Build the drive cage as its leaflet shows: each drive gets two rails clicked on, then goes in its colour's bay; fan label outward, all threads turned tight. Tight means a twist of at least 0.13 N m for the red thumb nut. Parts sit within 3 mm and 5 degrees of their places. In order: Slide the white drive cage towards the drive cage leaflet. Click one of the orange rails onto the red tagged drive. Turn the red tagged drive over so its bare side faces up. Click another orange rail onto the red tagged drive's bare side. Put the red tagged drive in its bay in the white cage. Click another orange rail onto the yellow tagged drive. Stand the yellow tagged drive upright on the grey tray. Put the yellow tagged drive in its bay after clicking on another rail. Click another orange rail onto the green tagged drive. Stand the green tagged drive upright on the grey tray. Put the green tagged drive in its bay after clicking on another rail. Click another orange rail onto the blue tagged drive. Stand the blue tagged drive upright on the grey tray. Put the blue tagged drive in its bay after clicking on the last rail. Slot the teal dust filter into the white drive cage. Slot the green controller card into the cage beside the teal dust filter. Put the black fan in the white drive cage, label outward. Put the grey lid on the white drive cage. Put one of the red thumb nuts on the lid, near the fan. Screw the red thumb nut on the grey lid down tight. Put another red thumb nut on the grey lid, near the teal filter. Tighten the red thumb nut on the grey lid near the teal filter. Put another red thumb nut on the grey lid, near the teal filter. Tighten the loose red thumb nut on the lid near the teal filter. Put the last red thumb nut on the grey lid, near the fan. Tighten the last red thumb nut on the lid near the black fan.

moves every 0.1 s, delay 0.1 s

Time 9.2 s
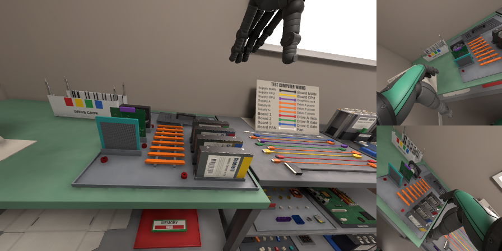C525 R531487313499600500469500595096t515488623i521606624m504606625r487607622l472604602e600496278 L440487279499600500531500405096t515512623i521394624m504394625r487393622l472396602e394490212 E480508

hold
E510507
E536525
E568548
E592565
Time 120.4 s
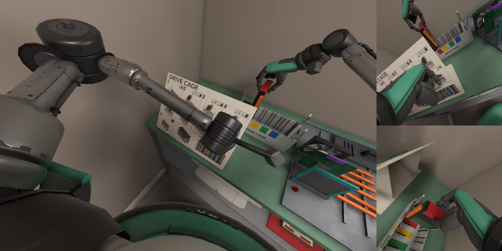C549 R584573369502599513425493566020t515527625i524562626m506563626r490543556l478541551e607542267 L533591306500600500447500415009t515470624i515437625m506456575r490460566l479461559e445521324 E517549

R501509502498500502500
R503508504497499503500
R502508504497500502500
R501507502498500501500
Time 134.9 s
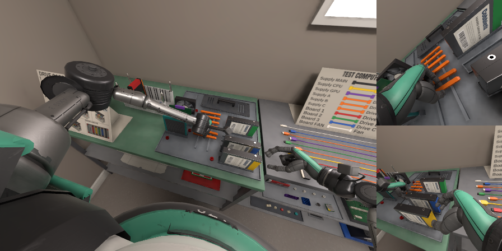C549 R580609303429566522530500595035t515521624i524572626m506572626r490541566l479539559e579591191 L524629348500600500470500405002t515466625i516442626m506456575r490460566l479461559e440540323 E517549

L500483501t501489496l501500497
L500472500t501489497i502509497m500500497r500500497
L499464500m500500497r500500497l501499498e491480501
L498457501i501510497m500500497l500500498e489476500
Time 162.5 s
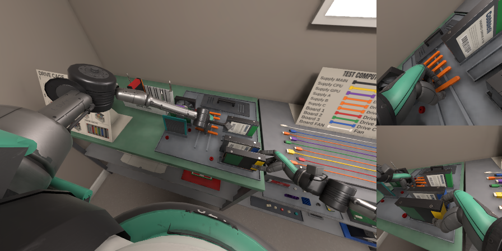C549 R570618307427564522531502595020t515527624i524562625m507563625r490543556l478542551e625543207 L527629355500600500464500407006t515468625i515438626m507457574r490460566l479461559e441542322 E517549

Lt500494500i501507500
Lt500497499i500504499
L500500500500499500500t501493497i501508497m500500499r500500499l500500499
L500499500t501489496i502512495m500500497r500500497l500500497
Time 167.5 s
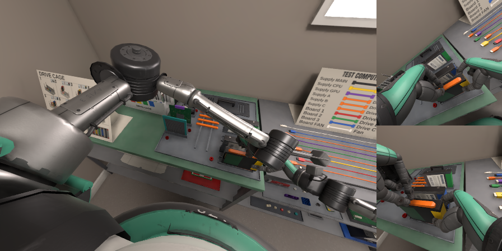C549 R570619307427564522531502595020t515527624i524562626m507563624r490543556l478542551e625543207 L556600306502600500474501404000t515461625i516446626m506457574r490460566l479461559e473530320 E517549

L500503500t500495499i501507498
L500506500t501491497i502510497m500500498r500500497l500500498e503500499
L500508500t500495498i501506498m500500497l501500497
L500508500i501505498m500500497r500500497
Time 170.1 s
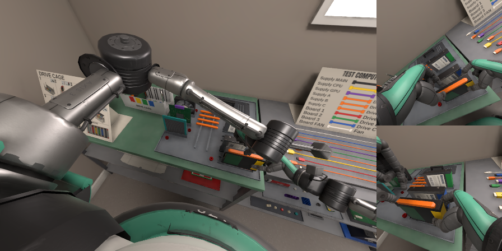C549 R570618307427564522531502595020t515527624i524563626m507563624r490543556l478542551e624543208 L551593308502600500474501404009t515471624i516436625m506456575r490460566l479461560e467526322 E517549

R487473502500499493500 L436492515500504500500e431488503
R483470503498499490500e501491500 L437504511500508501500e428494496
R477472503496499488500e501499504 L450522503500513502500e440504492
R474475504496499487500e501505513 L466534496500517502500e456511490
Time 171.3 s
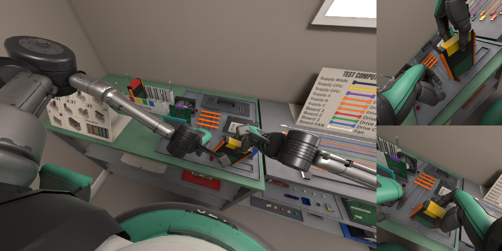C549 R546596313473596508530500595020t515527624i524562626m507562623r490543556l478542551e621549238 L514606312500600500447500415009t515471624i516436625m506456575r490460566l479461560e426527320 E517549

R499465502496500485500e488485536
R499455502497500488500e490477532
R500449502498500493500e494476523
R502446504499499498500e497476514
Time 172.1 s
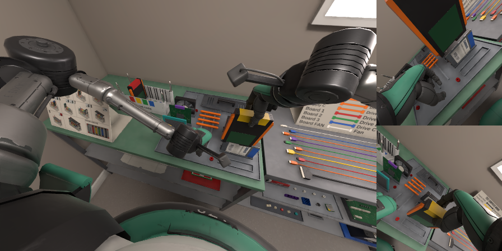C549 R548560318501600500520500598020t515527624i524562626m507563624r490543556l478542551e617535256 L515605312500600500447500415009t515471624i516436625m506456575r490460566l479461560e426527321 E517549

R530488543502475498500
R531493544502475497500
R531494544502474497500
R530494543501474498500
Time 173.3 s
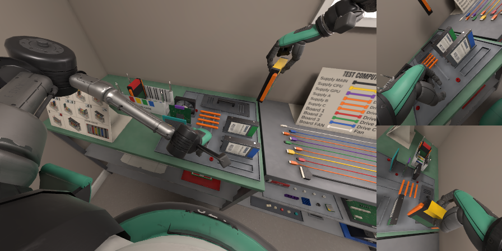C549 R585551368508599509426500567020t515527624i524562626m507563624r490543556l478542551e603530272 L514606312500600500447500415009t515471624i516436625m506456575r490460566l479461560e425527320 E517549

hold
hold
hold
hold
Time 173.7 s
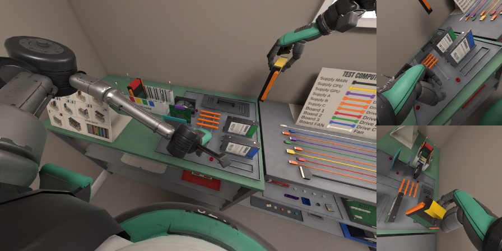C549 R586550370509599511423500564020t515527624i524562626m505563625r490543556l478542551e602530273 L514606312500600500447500415009t515471624i516436625m506456575r490460566l479461560e425527321 E517549

hold
hold
L499499499
R499496498
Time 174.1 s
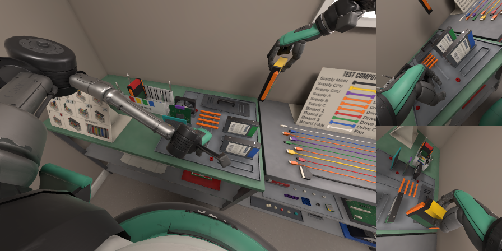C549 R586551370509599511423500564020t515527624i524562626m505563625r490543556l478542551e602530273 L514606312500600500447500415009t515471624i516436625m506456575r490460566l479461560e426527320 E517549

hold
hold
hold
B500503501
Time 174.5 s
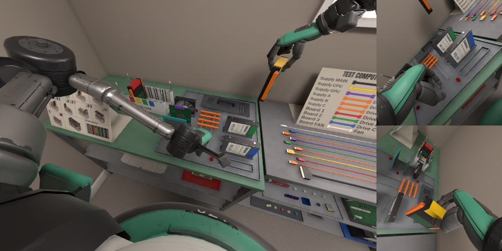C549 R586550369509599511423500564020t515527624i524562626m505563625r490543556l478542551e603530273 L514606312500600500447500415009t515471624i516436625m506456575r490460566l479461560e425527320 E517549

B500511505
B501522511
B501533517
B501543521
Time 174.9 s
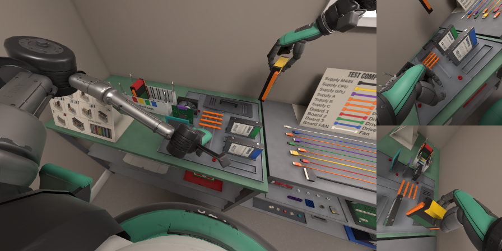C549 R586551370508599511423499564020t515527624i524562626m505563625r490543556l478542551e601530274 L514605312499600501447500415009t515471624i516436625m506456575r490460566l479461560e423527321 E517549

B501550524
Rt502527490i498486495 B501553526
B501554527
B501553527
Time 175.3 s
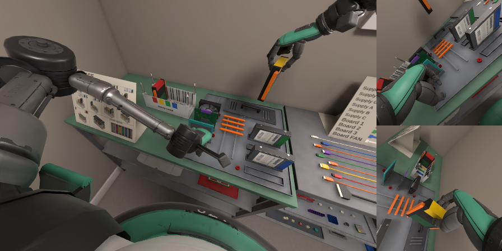C549 R586550369509599511423500564020t515527624i524562626m505563625r490543556l478542551e599530275 L514606312500600500447500415009t515471624i516436625m506456575r490460566l479461560e422527320 E517549

B501549525
B501542521
B501533516
B501523511
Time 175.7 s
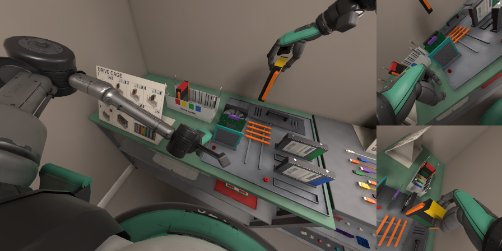C549 R586550369509599510423501564020t515527624i525562626m505563625r490543556l478542551e604530273 L515606312500600500447500415009t515471624i516436625m506456575r490460566l479461560e426527320 E517549

L504499497 B501511506
B502508504
B504516508
B506530515
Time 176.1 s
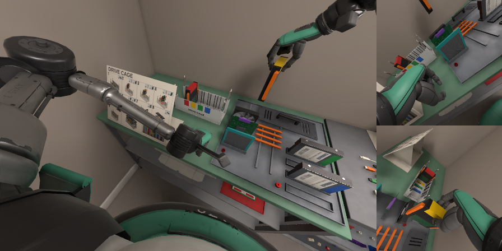C549 R586550370509599511423500564020t515527624i525562626m505563625r490543556l478542551e602530273 L514606312500600500447500415009t515471624i516436625m506456575r490460566l479461560e425527321 E517549

B509542522
B511551526
B512557529
B512559530
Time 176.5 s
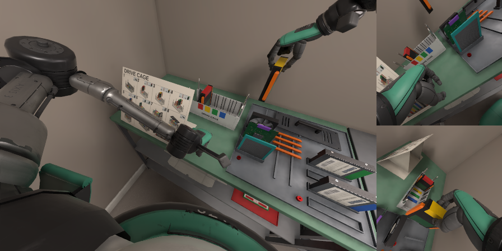C549 R586550369509599511423500564020t515527624i525562626m505563625r490543556l478542551e602530273 L514606312499600500447500415009t515471624i516436625m506456575r490460566l479461560e425527320 E517549

B511556529
B510550526
B509542522
B507532516
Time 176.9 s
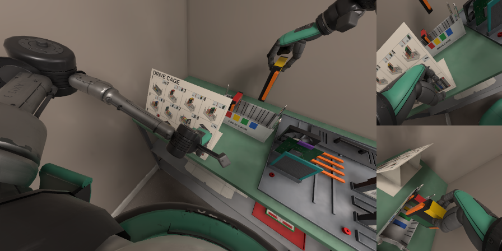C549 R586550369509599510423500564020t515527624i525562626m505563625r490543556l478542551e603530273 L514606312500600500447500415009t515471624i516436625m506456575r490460566l479461560e426527320 E517549

B504519509
hold
hold
hold
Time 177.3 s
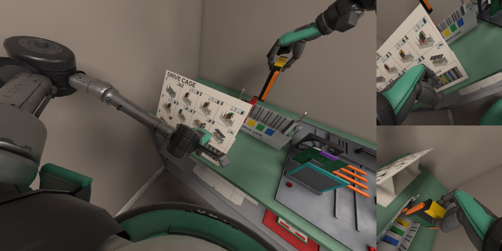C549 R586550369510599510423501564020t515527624i525562626m505563625r490543556l478542551e604529272 L515606312500600500447500415009t515471624i516436625m506456575r490460566l479461560e427527319 E517549

hold
hold
hold
hold
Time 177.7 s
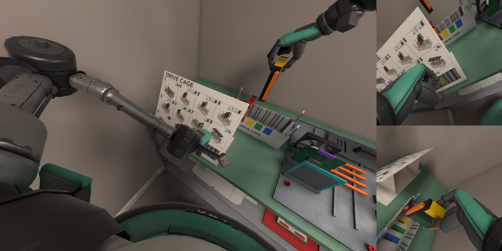C549 R586550370509599511423500564020t515527624i525562626m505563625r490543556l478542551e602530273 L514605312499600500447500415009t515471624i516436625m506456575r490460566l479461560e425527321 E517549

hold
Rt502527491i497486495m501489495
hold
R501501498501500501500
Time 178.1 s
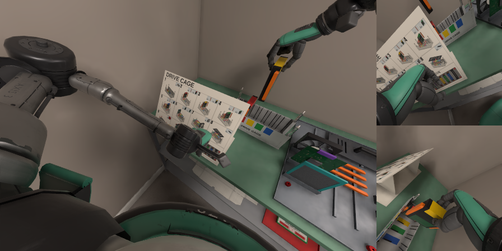C549 R586550370509599511423500564020t515527624i525562626m505563625r490543556l478542551e603530273 L514606312500600500447500415009t515471624i516436625m506456575r490460566l479461560e425527320 E517549

R505508494502501502500
R507517492502502503500
R506524494
R503529496501500501500
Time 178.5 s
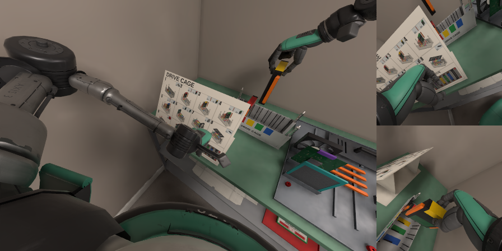C549 R588555368507599513424497565020t514527625i524562626m507563625r490543556l478542551e606534269 L514606312500600500447500415009t515471624i516436625m506456575r490460566l479461560e426527320 E517549

R500531499501500501500
R498528500
R498524500
R499516499
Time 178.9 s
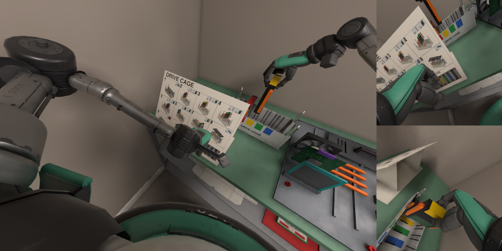C549 R589569367505599514424495565020t514527625i524562626m507563625r490543556l478542551e607541266 L514606312500600500447500415009t515471624i516436625m506456575r490460566l479461560e425527320 E517549

R499506498
hold
R499497499
hold
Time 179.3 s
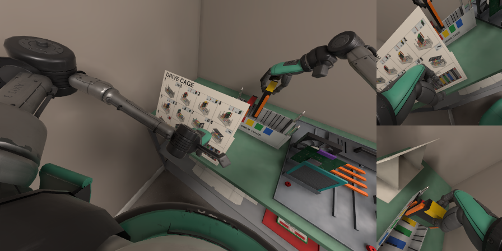C549 R589574367505599514424495565020t514527625i524562626m507563625r490543556l478542551e607543266 L514606312500600500447500415009t515471624i516436625m506456575r490460566l479461560e425527320 E517549

hold
hold
hold
R499497500
hold
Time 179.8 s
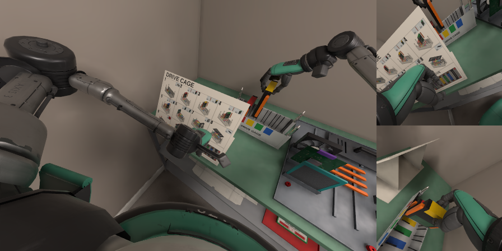C549 R589574367505599514424495565020t514527625i524562626m507563625r490543556l478542551e607543266 L514606312500600500447500415009t515471624i516436625m506456575r490460566l479461560e425527320 E517549

hold
R500497499
hold
hold
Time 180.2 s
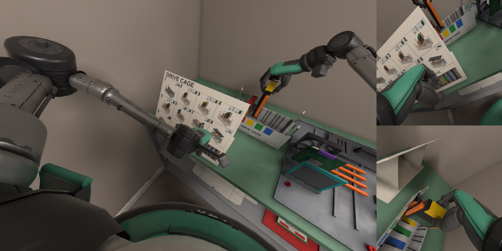C549 R589574368505599514424495565020t514527625i524562626m507563625r490543556l478542551e607543266 L514606312500600500447500415009t515471624i516436625m506456575r490460566l479461560e425527320 E517549

R501499499500502500500t504527491
R502502499500503500500
R502506499
R500508499
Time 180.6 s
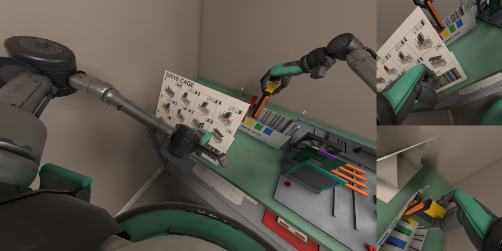C549 R589575368506599513426495567020t515527625i524562626m507563625r490543556l478542551e608544265 L514606312500600500447500415009t515471624i516436625m506456575r490460566l479461560e425527320 E517549

R500509500500500501500
R500509501499500502500
R500509501
R500508500
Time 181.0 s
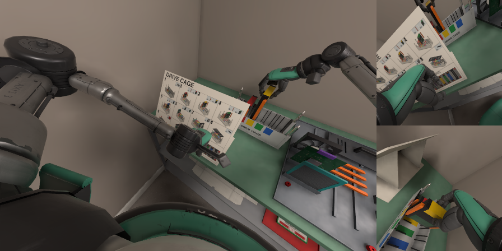C549 R590581368504599512426494567020t515527625i524562626m507563625r490543556l478542551e607546266 L514606312500600500447500415009t515471624i516436625m506456575r490460566l479461560e425527320 E517549

R500504500
R500500499
hold
hold
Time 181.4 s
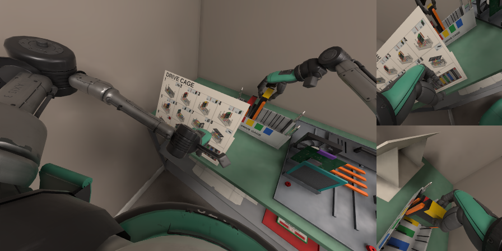C549 R590583368504599512426494567020t515527625i524562626m507563625r490543556l478542551e606547266 L514606312500600500447500415009t515471624i516436625m506456575r490460566l479461560e425527320 E517549

R499505499e501499500
R499514499e500503500
R500519500e498506500
R499519500
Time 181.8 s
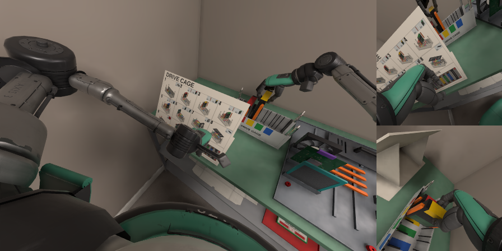C549 R590588368504599512426495567020t515527625i524562626m507563625r490543556l478542551e606548265 L514606312500600500447500415009t515471624i516436625m506456575r490460566l479461560e425527320 E517549

R499514500
R499510499
R499503499
hold
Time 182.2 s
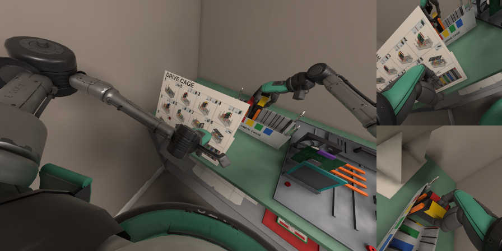C549 R589595368504599512426495567020t515527625i524562626m507563625r490543556l478542551e605551265 L514606312500600500447500415009t515471624i516436625m506456575r490460566l479461560e425527320 E517549

hold
Rt503524492i498488496m498490495
Rt503520494i498490497m498492496
Rt502516495i498492497m499493497
Rt502514497i498493498m500494498
Rt502512497i499493498m500495498
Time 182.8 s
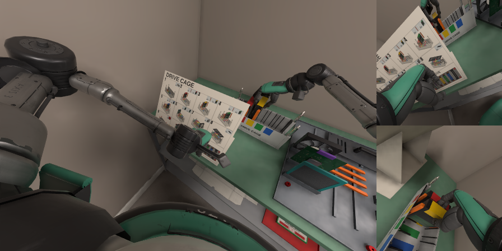C549 R589595368504599512426495567021t515527625i524563626m506564625r490543556l478542551e605551265 L514606312500600500447500415009t515471624i516436625m506456575r490460566l479461560e425527320 E517549

Rt502511497i499494498
Rt502510497
Rt502510498m500496498
Rt502510498
Rt502509498i499495499r500499501l500500501
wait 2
R500499499499501501500t500505499i500497499m500498499
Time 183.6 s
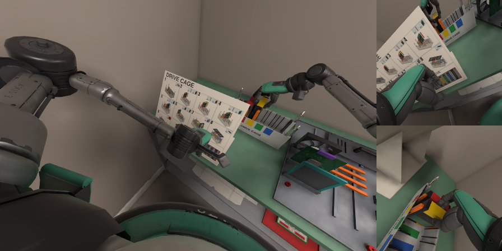C549 R589595368504599512426495567022t516526625i524563626m506564625r490543556l478542551e605551265 L514606312500600500447500415009t515471624i516436625m506456575r490460566l479461560e425527320 E517549

Rt499500500i500500499m500499500r500501499l500500499
R500500500500500500500t499499500i500501500m500501500
Rt499498500i500502500m500502500
R500500499t500498500i500502500m500502500
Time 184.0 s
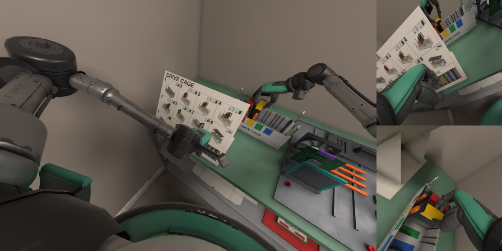C549 R589595369503599512427494568024t516525625i524564626m506565625r490543556l478542551e605551266 L514606312500600500447500415009t515471624i516436625m506456575r490460566l479461560e426527321 E517549

R500499499t500497500i500503500m500503500
R500494499t500497500i500503500m500503500
R500487499
R501480500t500500499i500503500r500498504l500500501
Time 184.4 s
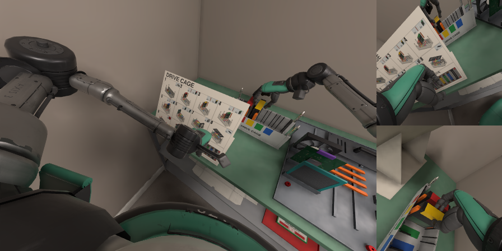C549 R589594368503599512427494568030t515522625i524567626m506568625r490543556l478542550e605551265 L514606312500600500447500415009t515471624i516436625m506456575r490460566l479461560e426527321 E517549

R501477500r500499503l501498505
R500479500t500502499r500498507l501497505
R500484500t500501500r500499504l501498506
R500491500r500500504
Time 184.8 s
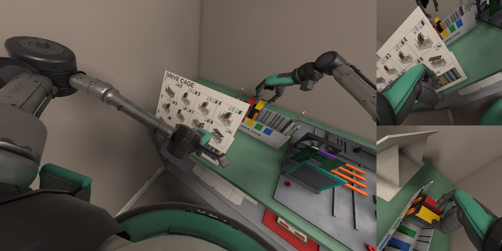C549 R590585368503599512427494568032t515523624i524570626m506569625r490542560l478540554e606547266 L514606312500600500447500415009t515471624i516436625m506456575r490460566l479461560e426527321 E517549

Rm500501500r500500502l500501503
Rr500500502l500500502
hold
Rr500500502
Rr500499501
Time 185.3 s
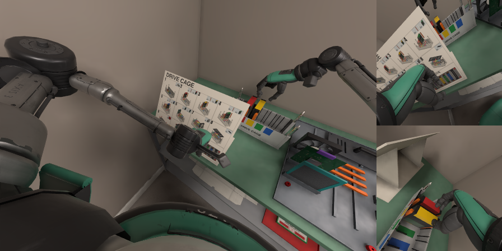C549 R590583368503599512427494568032t515523624i524570626m506570625r490541565l478539559e606547266 L514606312500600500447500415009t515471624i516436625m506456575r490460566l479461560e426527321 E517549

Rr500499501
R500500500
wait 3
B499496498
B497488493
B495478489
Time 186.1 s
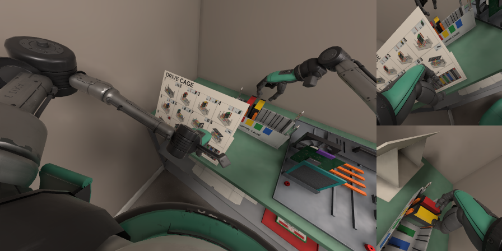C549 R590583368504599512427495568032t515523624i524570626m506570625r490540566l478539559e607547266 L515606312500600500447500415009t515471624i516436625m506456575r490460566l479461560e426527320 E517549

B493470485
B491464481
B489459478
B488455476
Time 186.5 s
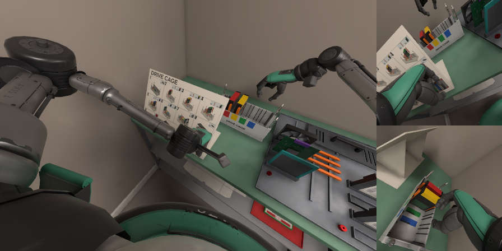C549 R590583368503599512427494568032t515523624i524570626m506570625r490540566l478539559e604547268 L514606312500600500447500415009t515471624i516436625m506456575r490460566l479461560e422527321 E517549

B488454475
B488454475
B489456476
B490459479
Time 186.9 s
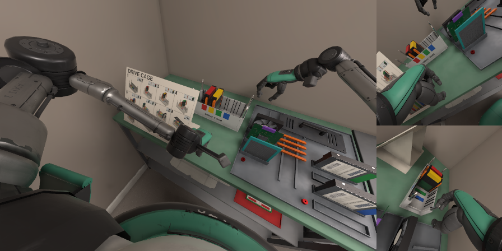C549 R590583369503599512427494568032t515523624i524570626m506570625r490540566l478539559e604547268 L514606312500600500447500415009t515471624i516436625m506456575r490460566l479461560e422527321 E517549

B491465482
B493472485
B495480489
B497489494
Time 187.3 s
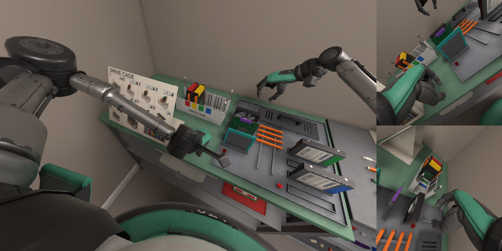C549 R590583369503599512427494568032t515523624i524570626m506570625r490540566l478539559e604547268 L514606312499600500447500415009t515471624i516436625m506456575r490460566l479461560e423527321 E517549

B499495497
B500491495
B499481491
B498471486
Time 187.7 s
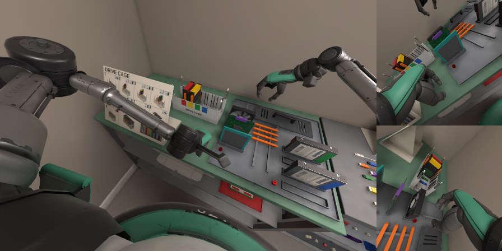C549 R590583368504599512427495568032t515523624i524570626m506570625r490540566l478539559e608547266 L515606312500600500447500415009t515471624i516436625m506456575r490460566l479461560e427527320 E517549

B498463481
B498456477
B497452475
B496450474
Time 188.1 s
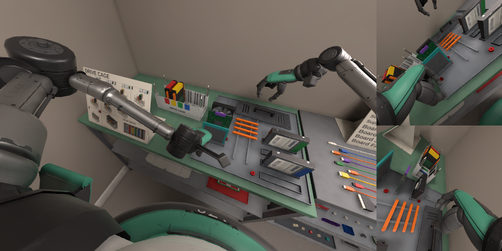C549 R590583369503599512427494568032t515523624i524570626m506570625r490540566l478539559e606547266 L514606312500600500447500415009t515471624i516436625m506456575r490460566l479461560e425527321 E517549

B496450474
B497452475
B498456477
B498462481
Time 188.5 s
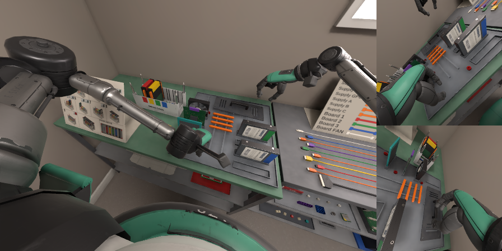C549 R590583369503599512427494568032t515523624i524570626m506570625r490540566l478539559e603547268 L514606312500600500447500415009t515471624i516436625m506456575r490460566l479461560e422527321 E517549

B498470485
B499480489
B500490494
hold
